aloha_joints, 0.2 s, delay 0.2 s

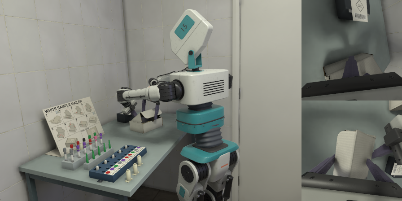R joints 100 5 -104 75 96 -71 -33, 532 39 109, 17 10 -98, 96 20 18, 121. L joints 83 22 -94 50 119 -60 30, 644 78 64, 12 -55 -83, 17 -81 56, 0. Torso joints 390. Base. Camera -904 989 559, 81 -55 -19, -57 -82 -6
[1.451, 0.388, -1.649, 0.873, 2.076, -1.049, 0.516, 0.00, 1.739, 0.094, -1.822, 1.307, 1.677, -1.238, -0.578, 0.94, 0.390, 0.000, 0.000, 0.000]

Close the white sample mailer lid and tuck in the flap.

[1.451, 0.388, -1.649, 0.876, 2.081, -1.057, 0.516, 0.00, 1.710, 0.003, -1.824, 1.063, 1.715, -1.241, -0.728, 0.94, 0.390, 0.000, 0.000, 0.000]
